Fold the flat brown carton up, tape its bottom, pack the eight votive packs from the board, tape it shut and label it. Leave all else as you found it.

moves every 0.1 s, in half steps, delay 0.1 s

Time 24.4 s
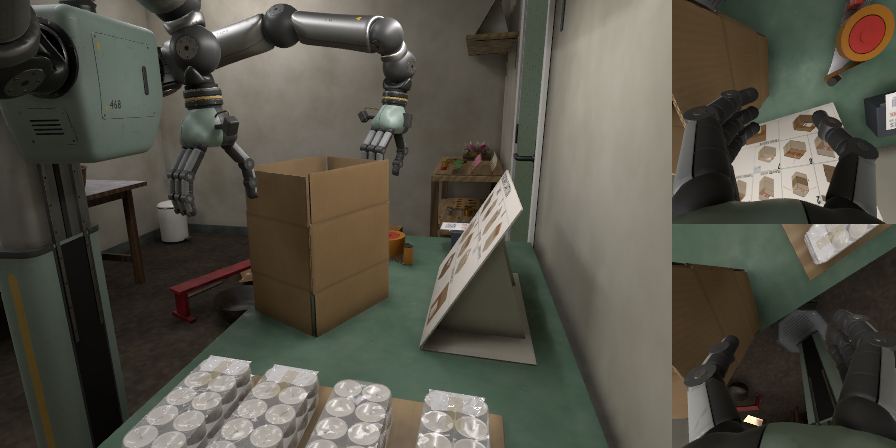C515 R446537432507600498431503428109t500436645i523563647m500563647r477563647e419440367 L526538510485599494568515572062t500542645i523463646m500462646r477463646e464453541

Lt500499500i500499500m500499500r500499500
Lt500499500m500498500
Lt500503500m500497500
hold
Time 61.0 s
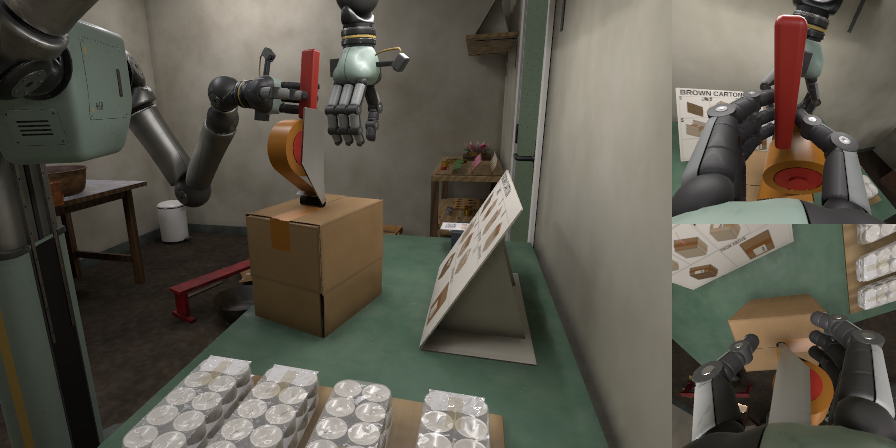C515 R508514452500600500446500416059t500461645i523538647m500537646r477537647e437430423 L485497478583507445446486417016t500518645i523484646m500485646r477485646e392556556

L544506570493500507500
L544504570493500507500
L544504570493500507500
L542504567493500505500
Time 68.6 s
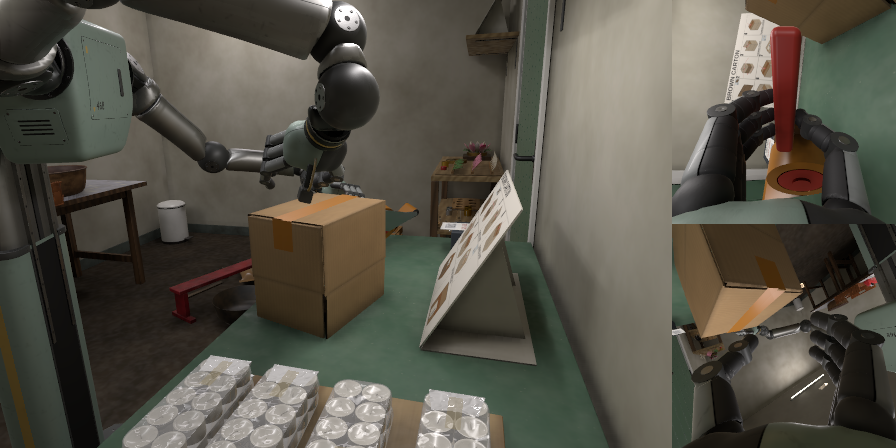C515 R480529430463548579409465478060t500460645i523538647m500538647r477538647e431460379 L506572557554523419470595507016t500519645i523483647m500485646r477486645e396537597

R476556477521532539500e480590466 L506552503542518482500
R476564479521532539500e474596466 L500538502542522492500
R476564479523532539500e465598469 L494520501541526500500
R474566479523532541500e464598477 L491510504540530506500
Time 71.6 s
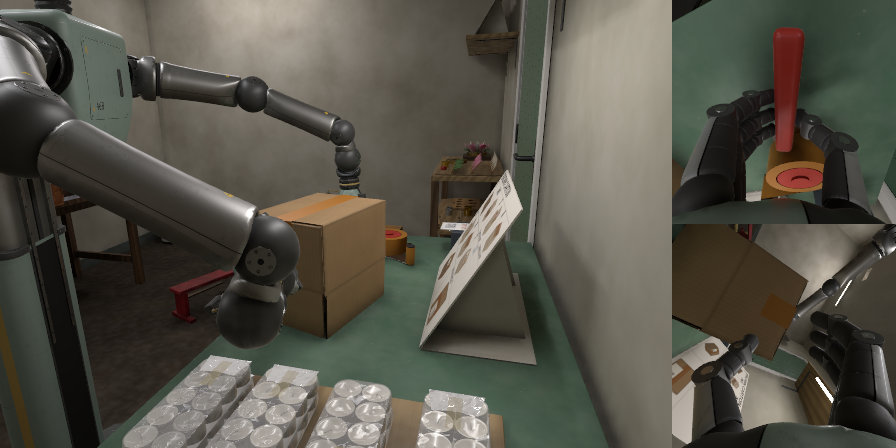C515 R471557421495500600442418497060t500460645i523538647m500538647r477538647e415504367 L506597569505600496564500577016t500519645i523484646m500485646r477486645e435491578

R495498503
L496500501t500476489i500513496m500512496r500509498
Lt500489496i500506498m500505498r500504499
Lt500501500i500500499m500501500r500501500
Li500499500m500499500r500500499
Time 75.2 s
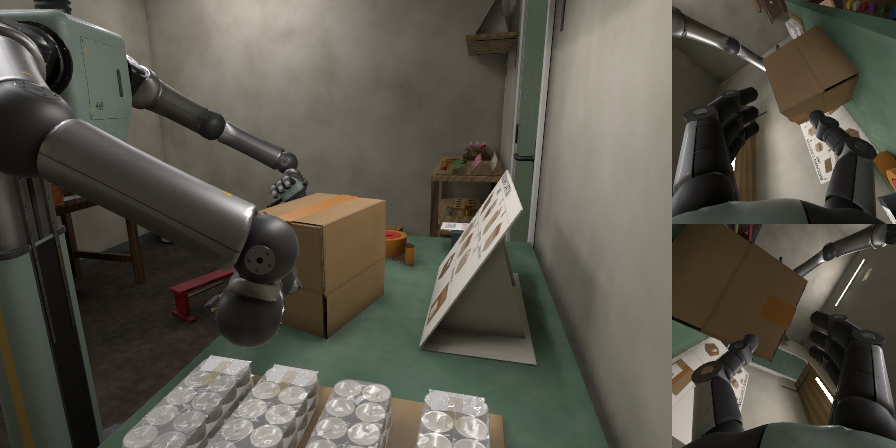C515 R470557421495500600442418497060t500460645i523538647m500538647r477538647e415505367 L463564553505501400558582504059t500539645i523462647m500462647r477462646e390513621

L498500500
hold
hold
B500501498
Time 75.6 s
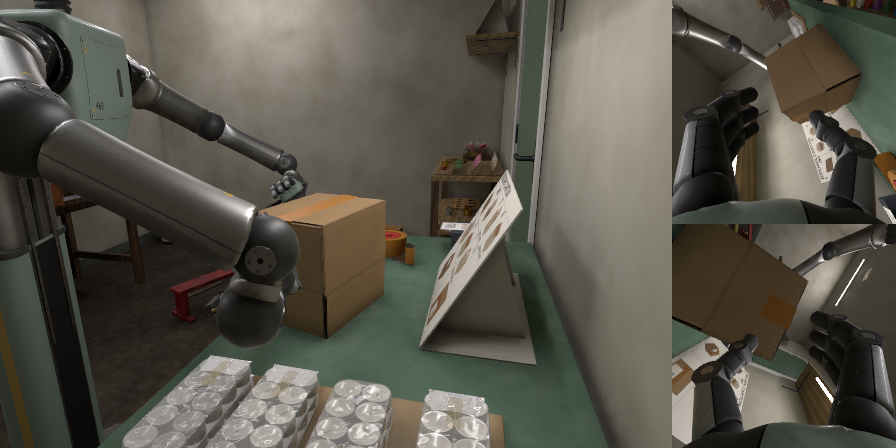C515 R471557421495500600442418497060t500460645i523538647m500538647r477538647e416505367 L463565553505500400557582503059t500539645i523462647m500462647r477462646e389514620

B502506491
B505513479
B508522465
B511530454
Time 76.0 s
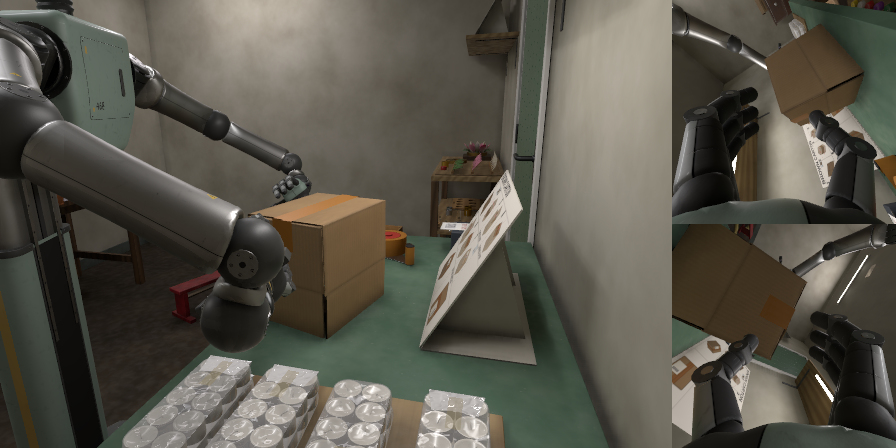C515 R468557419499500600442418500060t500460645i523538647m500538647r477538647e412505367 L466564551501500400558582501059t500539645i523462647m500462647r477462646e394514622

B514536444
B516540436
B518545429
B519546426
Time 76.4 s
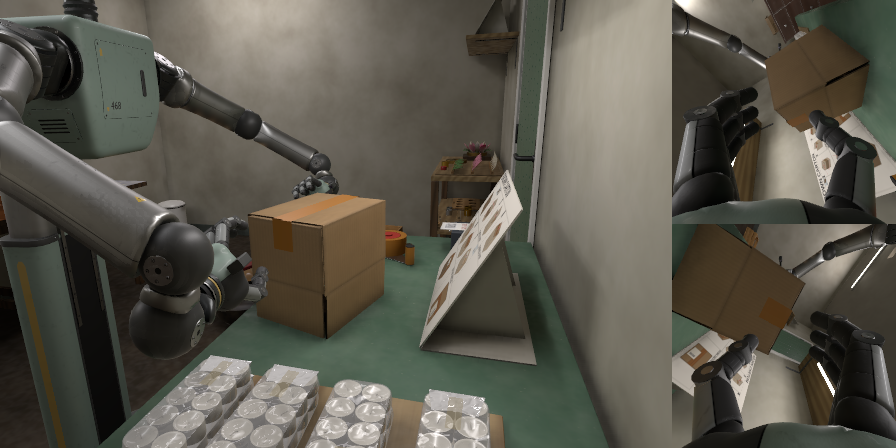C515 R459557414517500599443418510060t500460645i523538647m500538647r477538647e396505373 L481565545483500401557582490059t500539645i523462647m500462647r477462646e420514627

B519546426
B518545428
B518543431
B516538439
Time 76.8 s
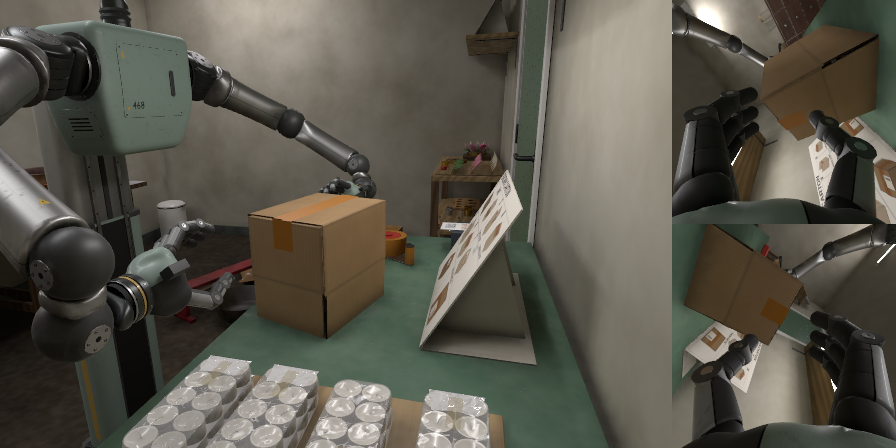C515 R446557411539500592447418523060t500460645i523538647m500538647r477538647e376505384 L497565533461500408553582478059t500539645i523462647m500462647r477462646e456514626

B513533447
B510527457
B507518471
L496496499500500500500 B503510484
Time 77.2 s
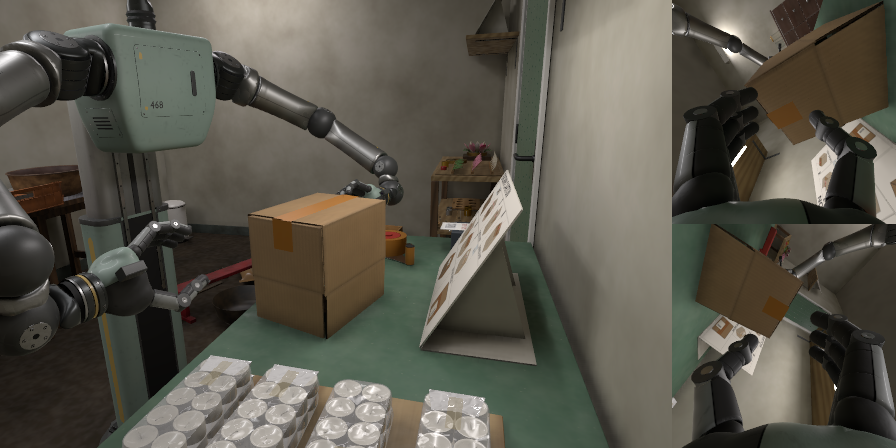C515 R438557410552500585451418530060t500460645i523538647m500538647r477538647e363505395 L506565524448500415549582470059t500539645i523462647m500462647r477462646e482514621

hold
hold
hold
hold
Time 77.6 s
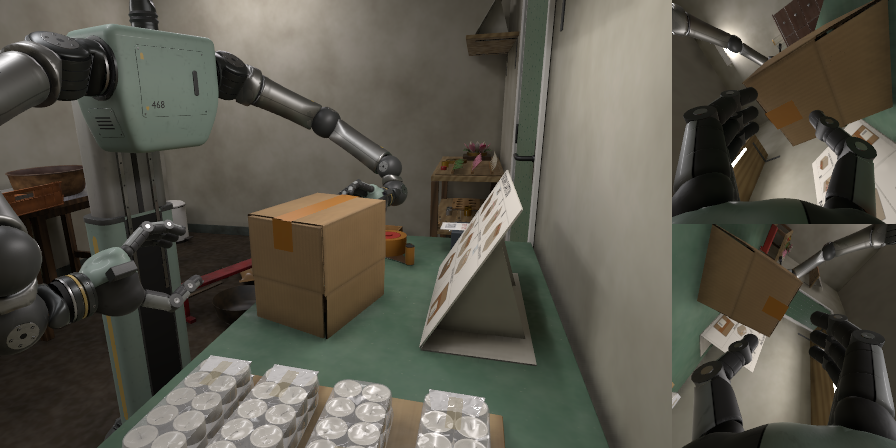C515 R436557410554500584451418531060t500460645i523538647m500538647r477538647e360505397 L506564522446500416549582469059t500539645i523462647m500462647r477462646e486514619

L500500502
hold
hold
hold
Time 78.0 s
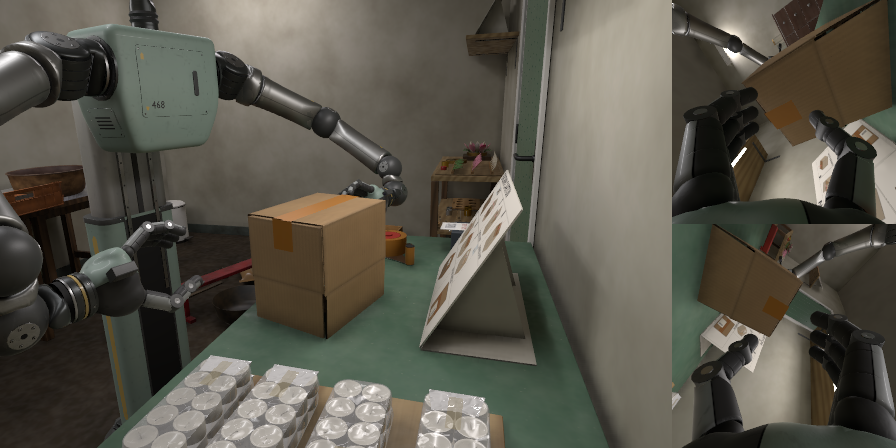C515 R437557410554500584451418531060t500460645i523538647m500538647r477538647e361505397 L507565522446500416548582469059t500539645i523462647m500462647r477462646e486514619

R514506523 L498502491
R531516543 L497506483
R537520552 L496506479
R537520552e483560527 L496506479
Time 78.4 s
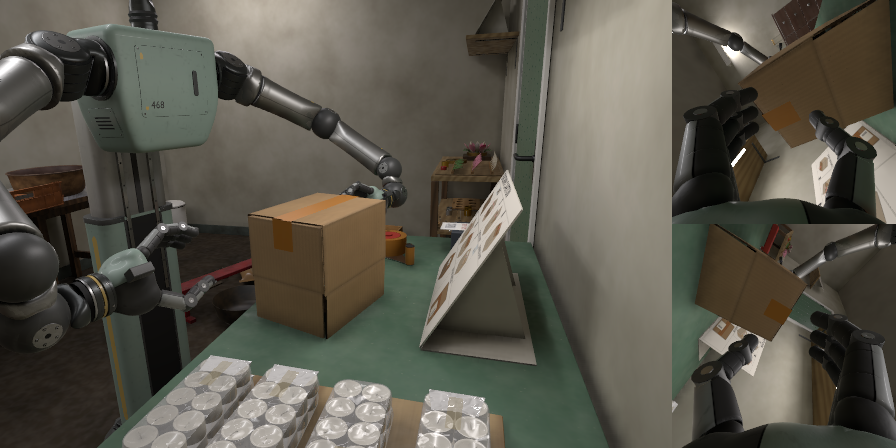C515 R442559415553500585451418531060t500460645i523538647m500538647r477538647e362510399 L506566520446500416548582469059t500539645i523462647m500462647r477462646e486515618

R546526566e478560530 L495510475
R562532581e486558532 L492514466
R565534584500502500500e502556533 L493514462
R561528577 L493510462500502500500
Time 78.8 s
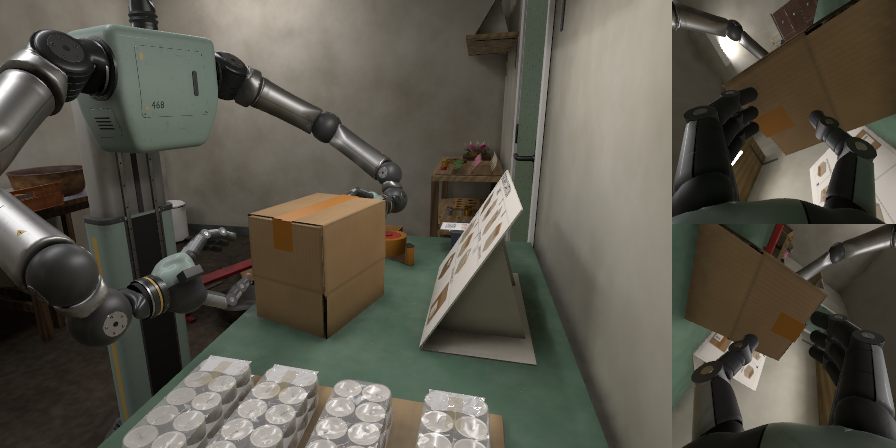C515 R453566431553500585451418531060t500460645i523538647m500538647r477538647e358523406 L505568513446500416548582469059t500539645i523462647m500462647r477462646e487518614

R547522564 L490508466
R535516552 L484506468
R523508539500502500500 L481506472
R516504532 L481504474
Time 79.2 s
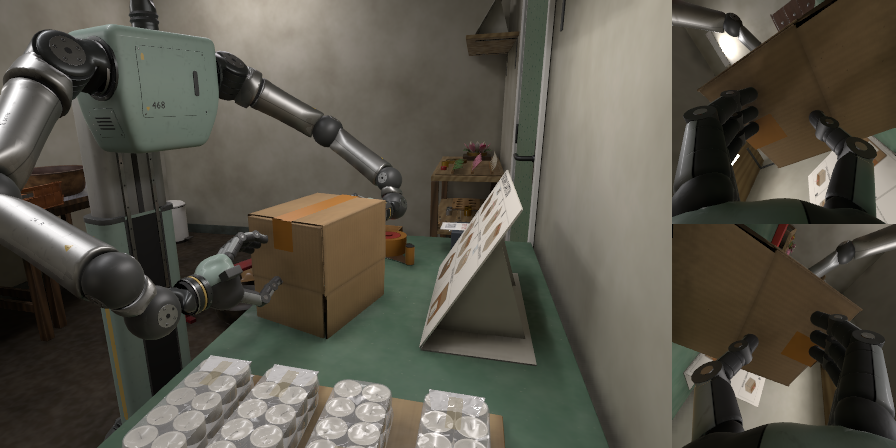C515 R463571443554500584451418531060t500460645i523538647m500538647r477538647e361532412 L503571505445500416548582469059t500539645i523462647m500462647r477462646e487521608

R509502518 L487502485
hold
hold
R506472511507500516500 L492472490510500512500
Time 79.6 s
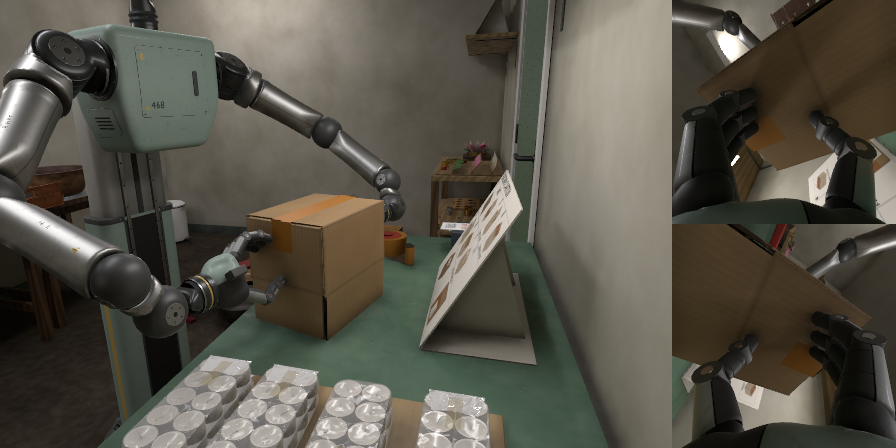C515 R464571445554499584451418530061t500460645i523539646m500539646r477538646e362534413 L502571504445499416548582468060t500539645i523462646m500462646r477462646e487522607

R504446511517502530500t500501500 L494446491519500528500
R504444513523502539500t500501500i500500501m500499501 L496442491525500537500
R504456513528502544500 L496456491531502543500r500500501
R506468511531502549500 L500468490534502547500
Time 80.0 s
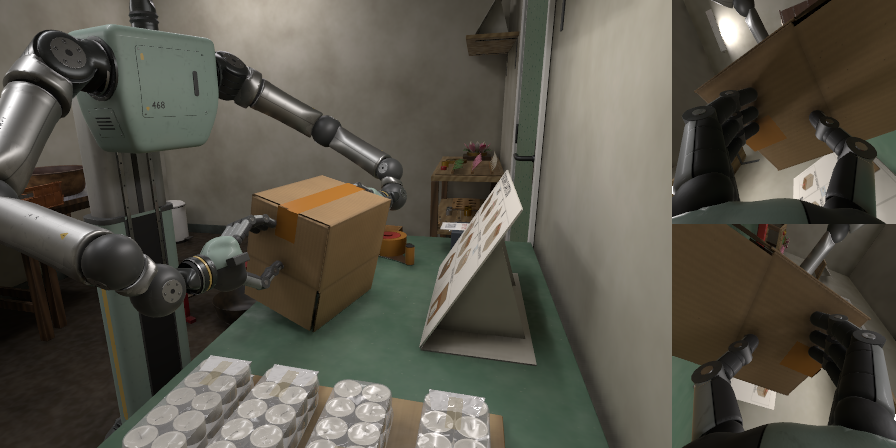C515 R464562445555500584472406518059t500460645i523537646m500538646r477537646e358535414 L503562504445499416528594481059t500540645i523462646m500462646r477462646e487521610

R508476510533502551500 L502476488535502550500m500500501
R508484510535504552500m500501501e498510510 L502484488537504550500
R508488510535504552500i500502501r500502501e498508510 L503488486537504550500
R506490511535502550500r500501500 L501492486537504550500
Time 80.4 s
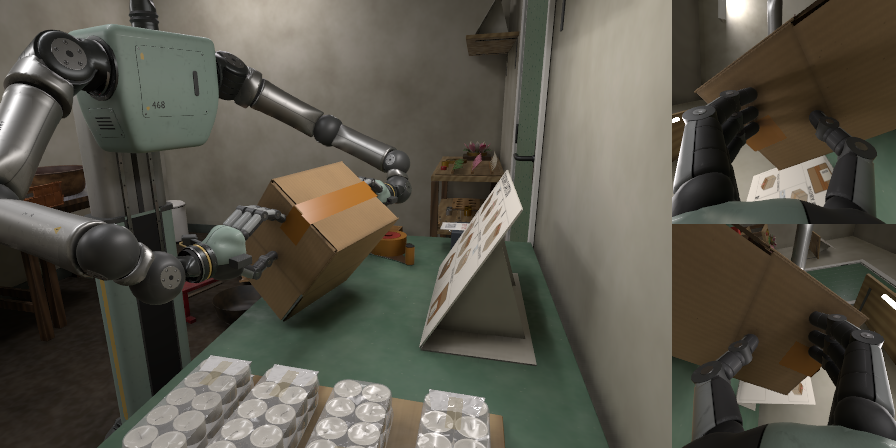C515 R466558445557499582509401492059t500460645i523536646m500537647r477537647e357537416 L506558503444499417490599506059t500540645i523462646m500462647r477463646e488520607

R508492512533502549500m500502501e506510509 L503494486538504548500r500499501
R510494510533502549500i500503500e503506507 L505496487538504548500
R510494510535502550500m500503500e506510509 L503496486538506548500
R508496510535502550500i500504500e510512512 L503496486538506548500e519480457
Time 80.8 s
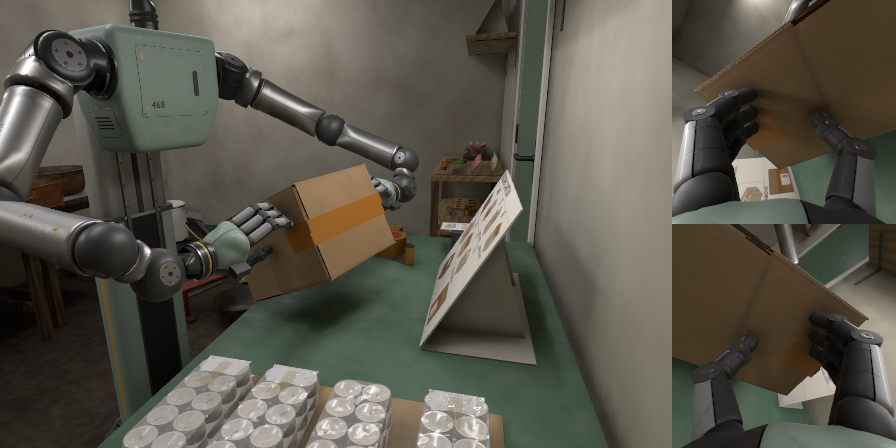C515 R467557445559499581544416467059t500460645i523537647m500537647r477538647e357539418 L508557502443499418455584531060t500540645i523462647m500462647r477462647e490519600

R508496510535502550500e505506507 L503498486538506546500e517476463
R508498510535504550500e505506507 L502500488540506546500e516478458
R508502510535504550500m500504500e510510512 L502504488540504546500e515478454
R509506508536504548500e513512515 L503506486540504546500i500502500e513478452
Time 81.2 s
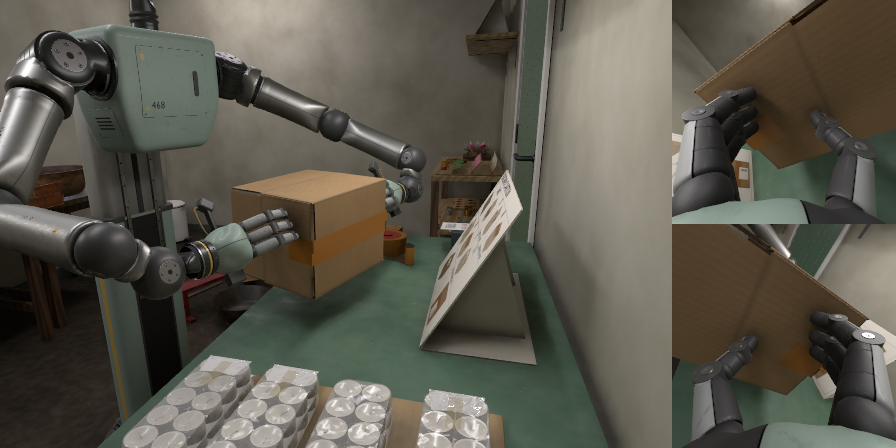C515 R468558444561500579568449447059t500460645i523538646m500537646r477538646e356540419 L511557500441500419431551551060t500540645i523461647m500461647r477462647e494515593

R509508508538504548500e507506505 L502508488542506547500e515476442
R509508508538504548500i500503501m500502501e505506505 L502510488542506545500m500501500r500500499
R509508506538504548500 L503510486542506545500
R507510507536506548500 L502510488541506542500i500503501
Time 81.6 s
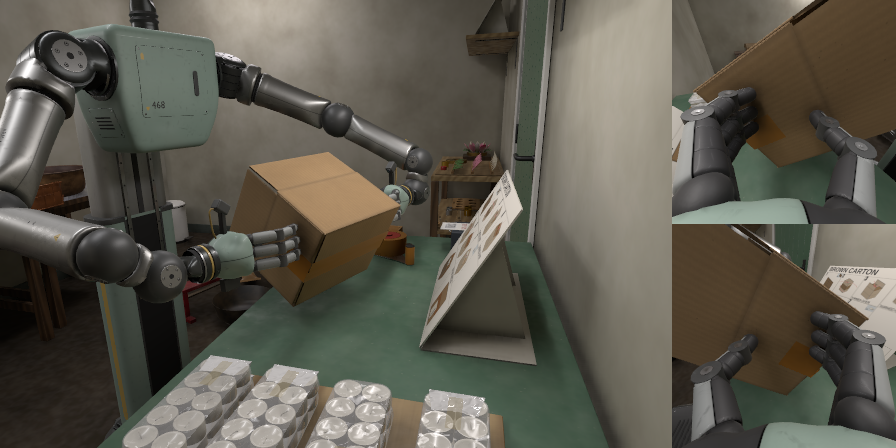C515 R469560444563501578577493437062t500460645i523538647m500540647r477538646e357542421 L514560499439502421421507561060t500540645i523461646m500461647r477462647e496511583

R507512507535506550500e505506507 L504510489542506545500
R507516507535506550500m500499500e504502503 L504514491543504543500
R507522507533508549500 L502520490543502541500
R504532509533510551500t500502501 L502530492545502539500i500504501e487512453
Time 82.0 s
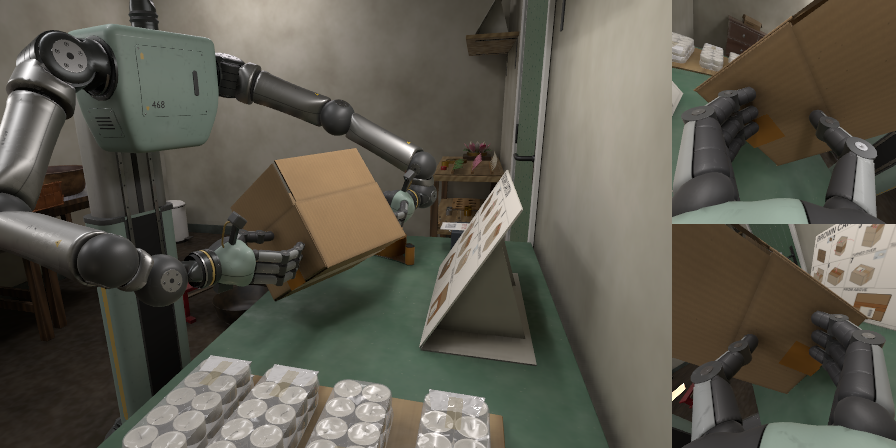C515 R470564444565504576569538438062t500460645i523540647m500540647r477538646e357543423 L516564497436505423427462557060t500539645i523460647m500462647r477462646e496509571

R502538511531510553500i500499500m500498500 L502538492546502535500e484518458
R500542510525510550500t500501501i500498499 L502542492545500529500t500501501i500504500e481522462
R500544510518510544500 L502544492542498524500e480526468
R502546511511508537500 L500546492536498515500t500502501i500500499e481526472
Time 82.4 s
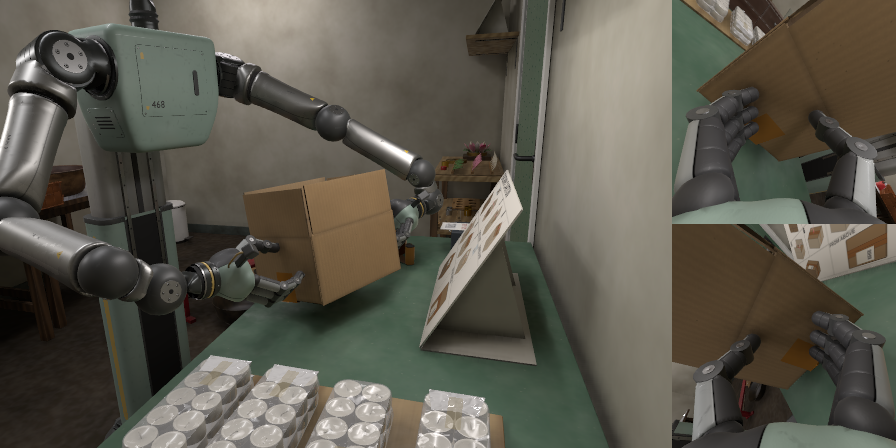C515 R470573444567513573544572446057t500463645i523539647m500538647r477538646e357546426 L518573497433514427442429540058t500538644i523464647m500462647r477462646e493513563

R502544511503506527500t500497501 L497546493527498505500i500498499e485522481
R502546511494504521500t500495501 L495546493521496496500t500503501e489516492
R502542511489502516500t500494501 L495544493516496493500t500504501i500498500e492512498
R504524511t500492501 L493528493509498494500
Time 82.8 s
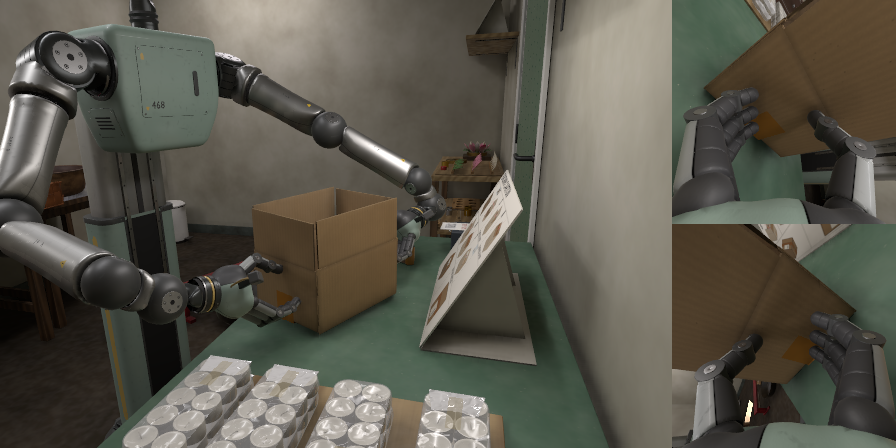C515 R469584444566524571528579446054t500466645i523538646m500538647r477538646e357547426 L520583497433524430444421525057t500537644i523463646m500462647r477462646e490517560

Rt500491501 L491510492t500506501
Rt500493501 Lt500505502
Rt500494501
R502498511496500501500t500493501i500501500m500502499r500501500 L493500495501500496500t500500501i500502500m500502500r500502500
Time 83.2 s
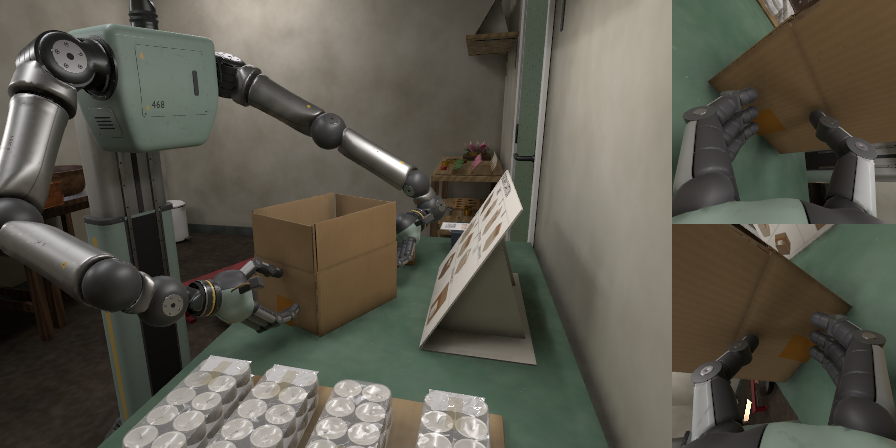C515 R469586443566526570527579445060t500461645i523538646m500538647r477538646e358546426 L520585498434527430443421524059t500539645i523462647m500462647r477462646e490518561

R477488492489494496500t500489500i500505500m500505499r500505500 L506490520498502489500t500496500i500505500m500505500r500505500
R453474471478488490500t500484500i500508500m500508499r500508500 L522474547496504481500m500505500
R446468461467482483500t500489499i500511500m500511500r500511500e464450446 L526462558493504472500t500495500i500504500m500505500r500505500
R455466469458474476500t500492500i500512500m500512500r500512500e474444444 L513460549488508465500t500496500m500502500r500502500
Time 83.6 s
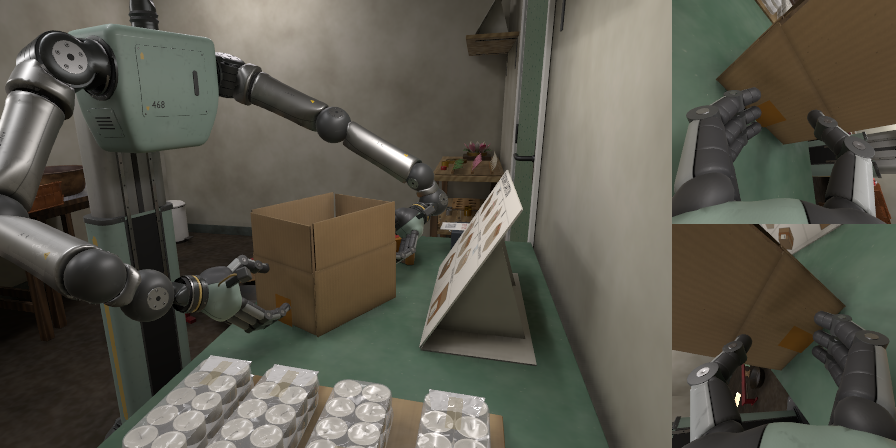C515 R463583439563531571535571438076t500450645i523543646m500543646r477544647e354544423 L523582504435531431437428527053t500537645i523466647m500466647r477465646e493514565

R466466475453470471500t500493500i500512500m500512500r500512500e485446450 L503458539485510460500t500490498i500505499m500505499r500505499
R473464481451468470500t500493500i500510500m500509500r500510500e487440451 L496458532486512459500t500499500i500501500m500501500r500501500
R475464483449468470500i500506500m500506500r500506500e484440456 L492456529484514456500
R472466485449468470500t500497500 L492456529484514456500m500499500
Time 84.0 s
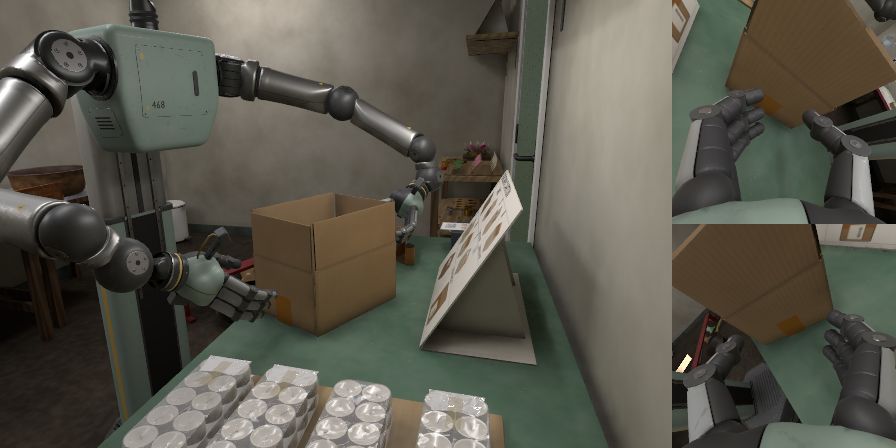C515 R456576433555544571562535430097t500442645i523557647m500556647r477557647e348531412 L524573511441543432421453540044t500531644i523469646m500469647r477469646e500500585

R472466485449466468500 L492456529484512456500
R473466483449466468500 L493456527482512456500
R473466483449466470500 L493458525482514456500
R473468483451464470500 L496460522484514458500
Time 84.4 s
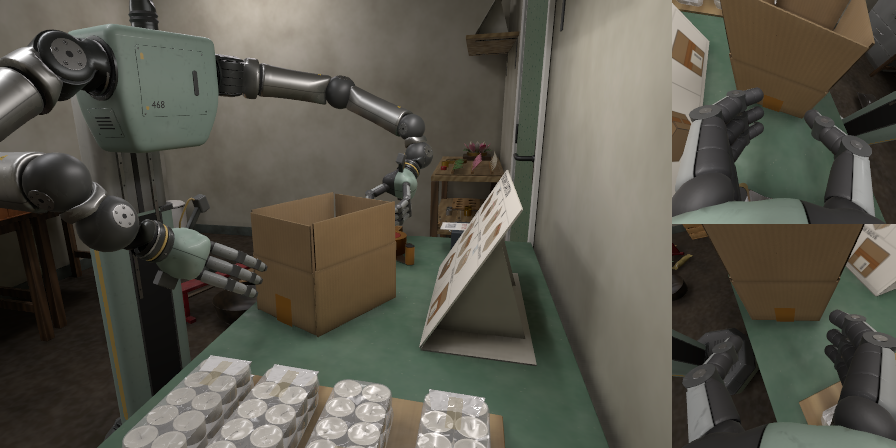C515 R450569429551558564582492443100t500440645i523558647m500558647r477558647e342520405 L524564517451552431415488551047t500534645i523468647m500468647r477468646e498491606

R472476478457460471500 L504464513484516458500
R470484476462454474500 L509468504481518460500
R471492470467448479500e524466480 L516474491481522462500
R470500466473442483500e541456475 L522478482482524464500
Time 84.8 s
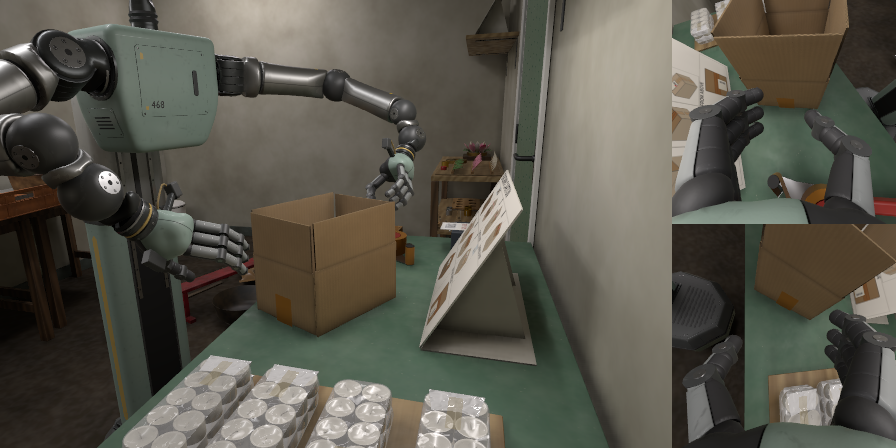C515 R443565424544568559589460479100t500440645i523558647m500558647r477558647e339511402 L525557519460557429424522561047t500534645i523468647m500468647r477468646e495486616

R468502463476438485500e553456478 L527480475482526464500
R466504465476438487500e559458479 L529482475480526466500
R468506467478440490500e558462485 L525482476482524468500
R469504470478442490500e552450486 L525482476484524468500
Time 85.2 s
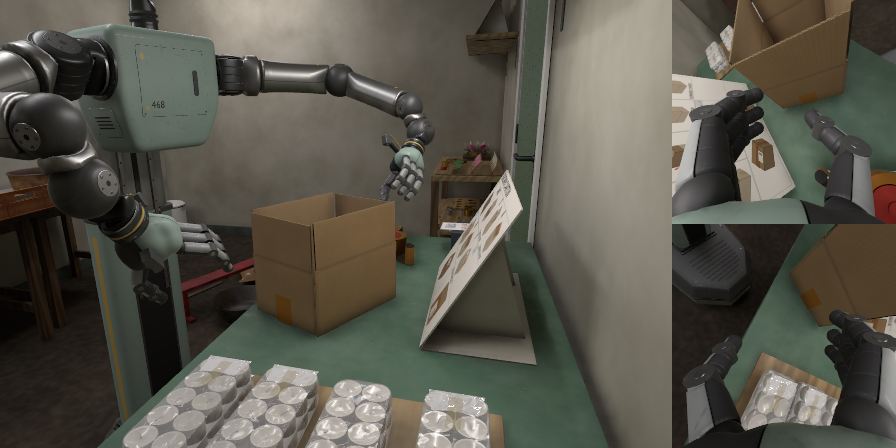C515 R436566416524575561582451528100t500440645i523558647m500558647r477558647e348501397 L531553514461558428446549569047t500534645i523468647m500468647r477468646e498482611

R469504470478440490500e551438487 L525482476482526466500
R470504466476440489500e549438489 L527482475482526464500
R473504458476440487500e546444493 L525482474484528464500
R477506453476440487500e543450498 L521480474489532463500
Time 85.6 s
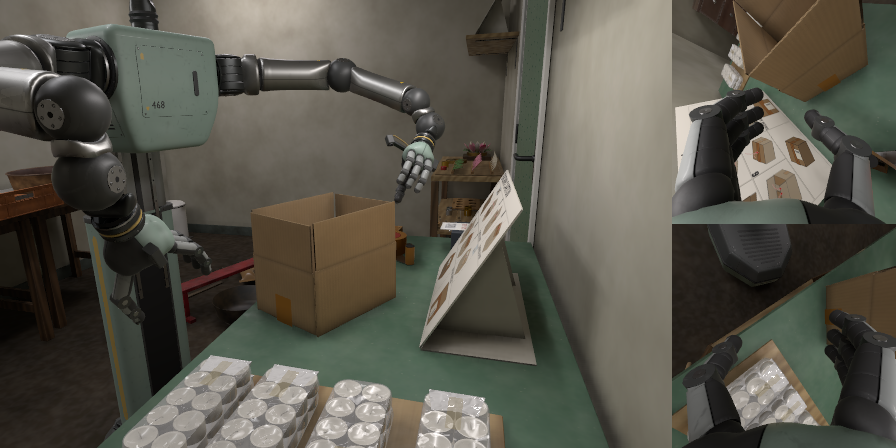C515 R429568408505584554555453569100t500440645i523558647m500558647r477558647e358489394 L538550508462559428476569569047t500534645i523468647m500468647r477468646e500479604

R486508444478446490500e549460501 L514482478495538462500
R499508433478452490500e555464502 L508482479502544460500
R509508422480458490500e560466507 L501484482506548456500
R516508418480460490500e565462511 L499480484511550455500
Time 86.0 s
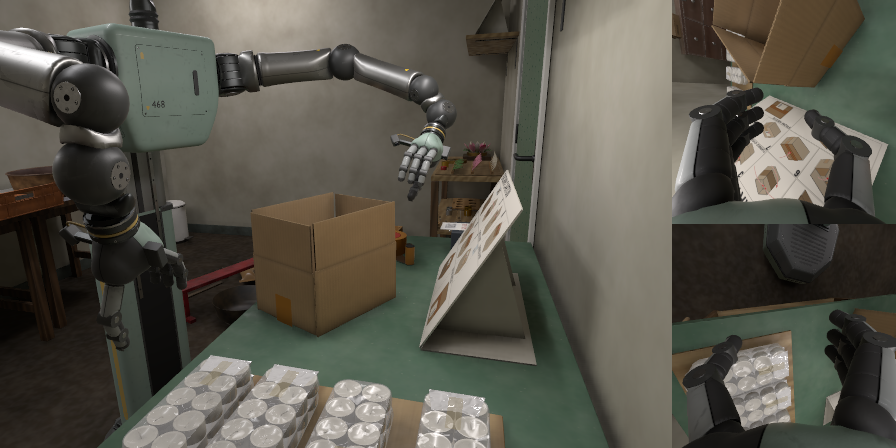C515 R428570394495592539520462590100t500440645i523558647m500558647r477558647e366479394 L540546503460568439518571568047t500534645i523468647m500468647r477468646e502471591

R519506414480460490500e564470514 L497482485513550456500e491448419
R519504414480460490500e561484514 L495480483515550456500e489456420
R518508416480462490500e554498515 L493486484515550456500e485462428
R519508414480462488500e552508516 L493484484515552454500e483466438
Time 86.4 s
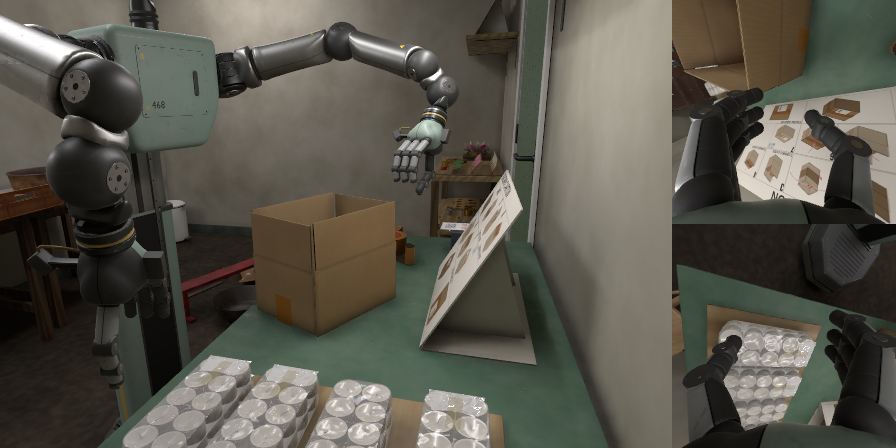C515 R432572374492597524489475596100t500440645i523558647m500558647r477558647e379473396 L540543499467586460564551557048t500534645i523468647m500468647r477468646e500458576

R519510414480462488500 L493484484515552454500e482468444
R516510416480462488500 L491484484515552456500e484474456
R518508416480462488500e549532520 L490484486515554456500e484480464
R517510420481464490500 L490486488514550458500e490486478
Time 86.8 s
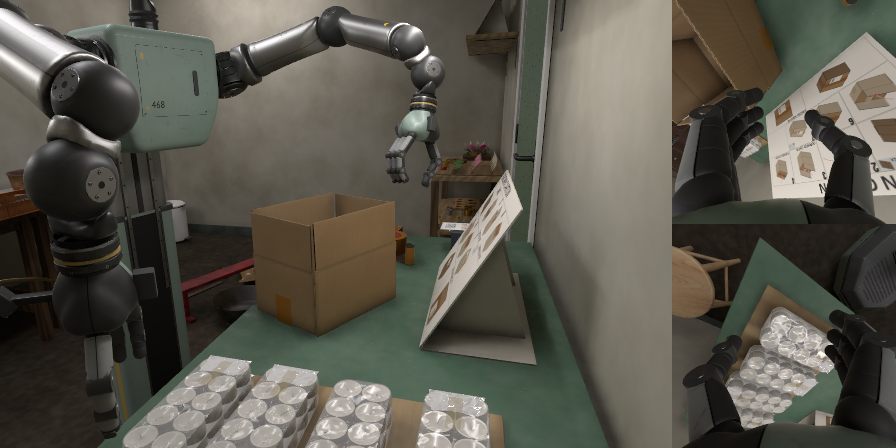C515 R436574354496600508460491591100t500440645i523558647m500558647r477558647e388474399 L539541495487597479594519529048t500534645i523468647m500468647r477468646e497450567

R513508445485474493500 L494490491510536469500e495496485
R505502483493488497500 Le498500489
R500500502 L497500504500502498500
hold
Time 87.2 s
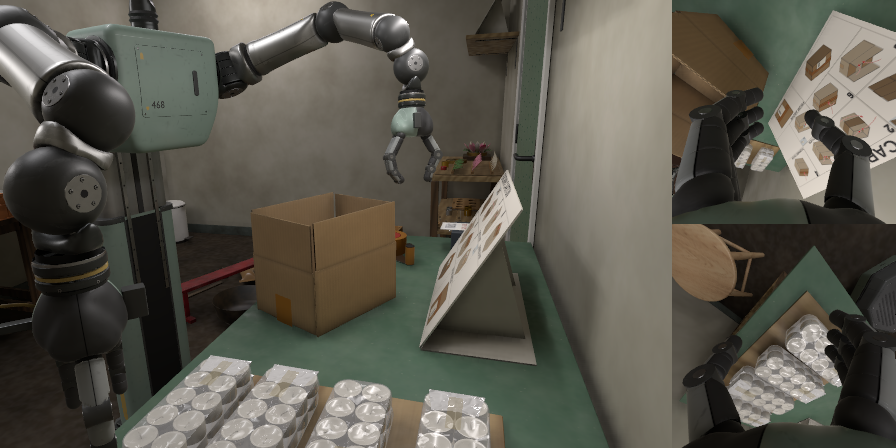C515 R438575343499600500446499584100t500440645i523558647m500558647r477558647e394479401 L539539494501599486600500509048t500534645i523468647m500468647r477468646e495448565

hold
B500497504
B499490512
B498480523
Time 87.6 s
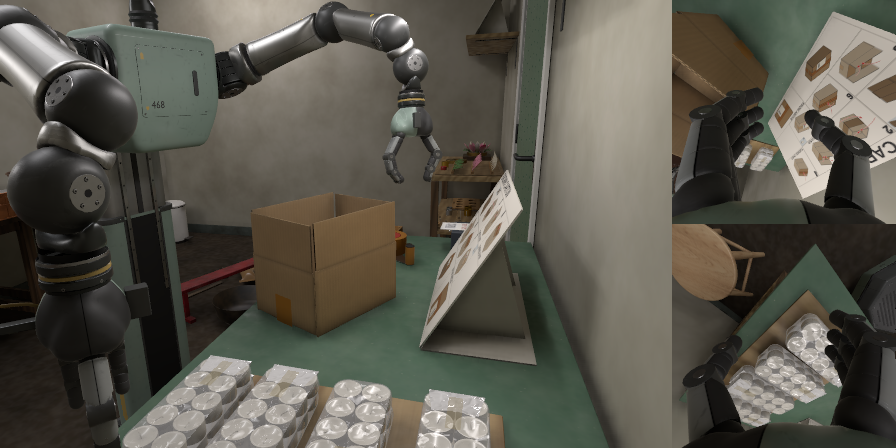C515 R440575343499600500445500584100t500440645i523558647m500558647r477558647e394479401 L539539495501599486600500510048t500534645i523468647m500468647r477468646e495448565

B497470533
B497461544
L494496497 B497455552
B497449559
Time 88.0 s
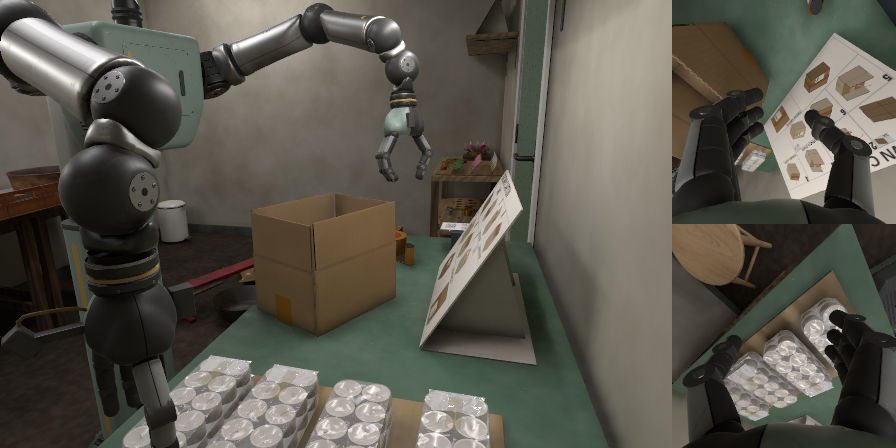C515 R454575341500600500436500577100t500440645i523558647m500558647r477558647e401479394 L535539502503599486598500521048t500534645i523468647m500468647r477468646e485448567

B497444564
B497441569
B498438573
B498437573
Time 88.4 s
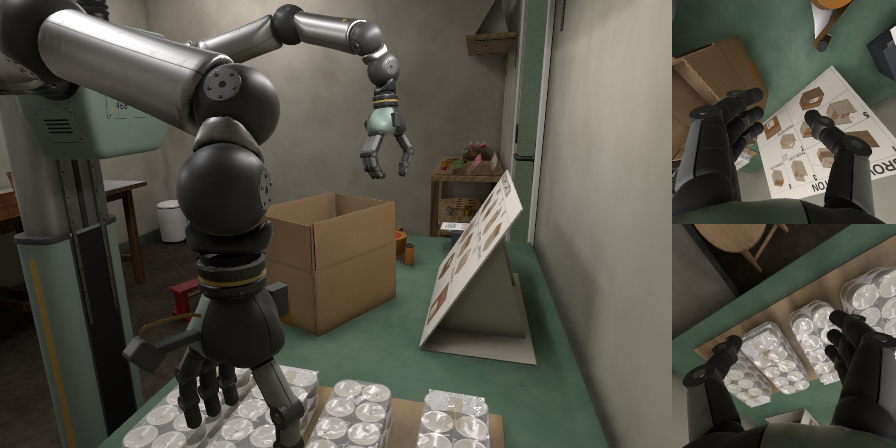C515 R480575340500600500422500562100t500440645i523558647m500558647r477558647e417479382 L527539514505599487591500540048t500534645i523468647m500468647r477468646e466448567

B497438571
B497440570
B497444565
B497450557
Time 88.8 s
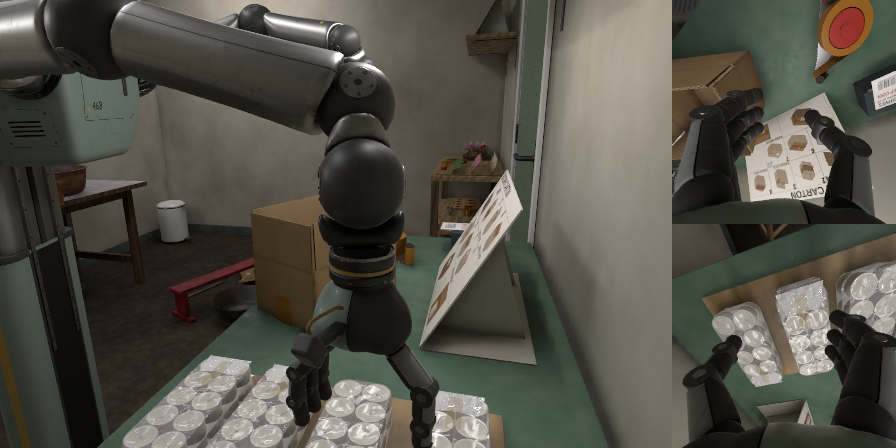C515 R507575344500600500410500544100t500440645i523558647m500558647r477558647e437479372 L515539524508599489581500559048t500534645i523468647m500468647r477468646e444448564

B497456552
B498463544
B498472533
B498481522
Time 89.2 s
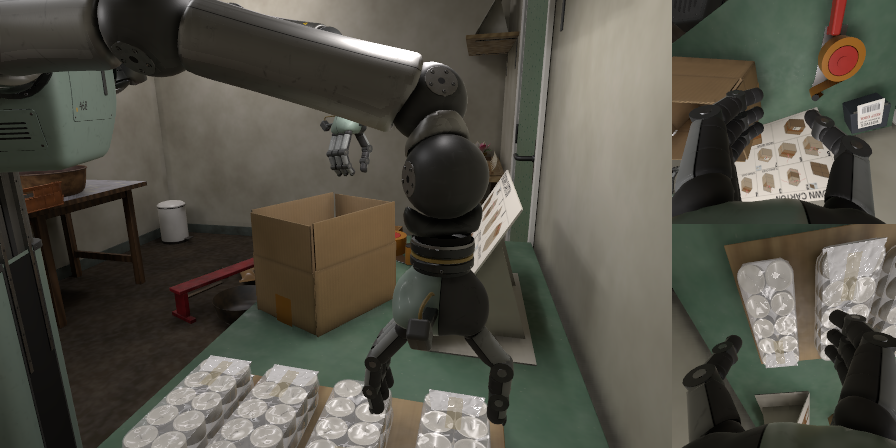C515 R525575351500600500405500531100t500440645i523558647m500558647r477558647e453479368 L507539530510599490571500570048t500534645i523468647m500468647r477468646e429448558

B499490511
hold
hold
hold
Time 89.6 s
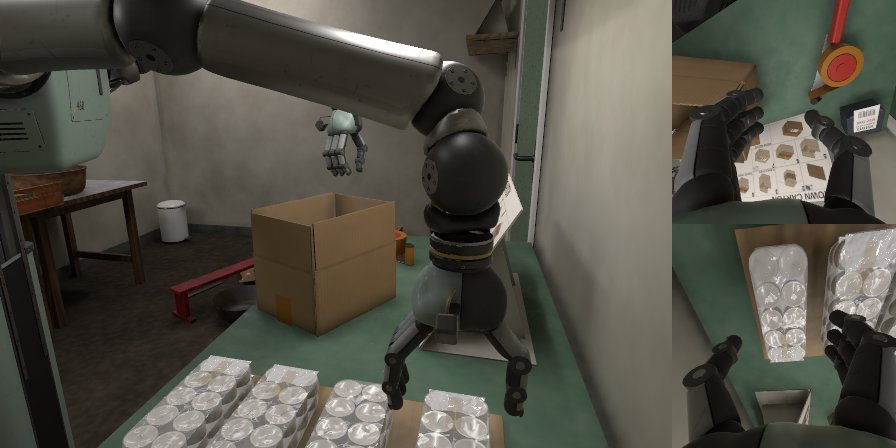C515 R529575352500600500404500528100t500440645i523558647m500558647r477558647e457479366 L505539531510599490569500572048t500534645i523468647m500468647r477468646e425448556

hold
hold
R496528497t500504500i500498500m500498500r500498500e509536526
R498556498t500508500i500495500m500494500r500495500e512564543
